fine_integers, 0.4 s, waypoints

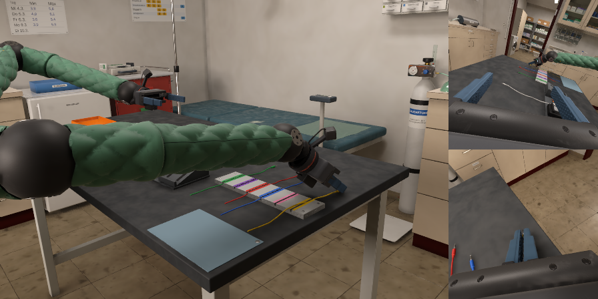R 1103 251 21, 67 37 -64, 48 -88 0, 4. L 575 623 172, 89 -44 -7, -44 -90 5, 110. Camera 959 -648 391, -15 94 -29, 99 15 -3
110315,25111,2070,-25829,-6573,-12111,447,57455,62275,17193,20337,-4188,18721,11000

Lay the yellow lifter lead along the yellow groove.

110819,25359,1862,-26033,-5791,-12608,0,57447,62252,17204,20335,-4202,18732,11000
